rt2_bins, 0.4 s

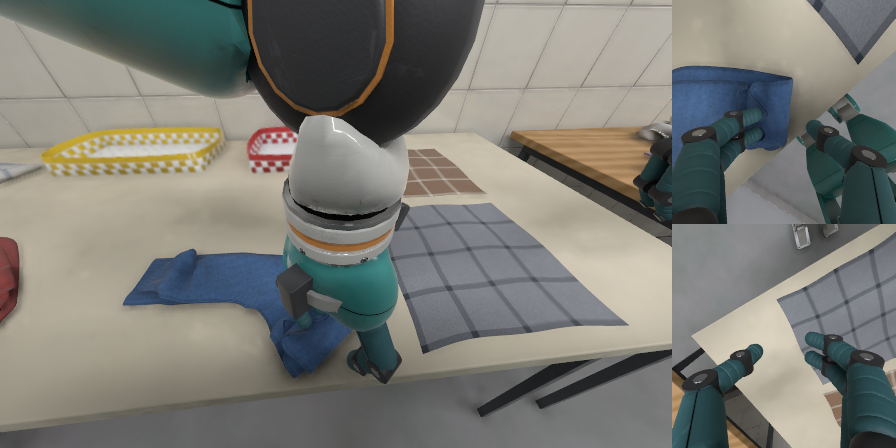R 367 -355 927, 0 -1 -100, 33 94 -1, 45, tips 0 -32 146, 12 30 147, -12 30 147. L 299 3 817, 4 4 -100, -71 -70 -6, 47, tips 0 33 146, 12 -31 147, -12 -31 146. Base. Head 0 40. Camera 193 0 1050, 77 0 -64, 0 -100 0

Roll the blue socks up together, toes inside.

0 128 128 128 128 128 128 164 128 128 128 128 128 128 128 128 128 126 126 124 127 130 128 134 128 132 128 128 125 128 128 125 128 128 128 128 128 128
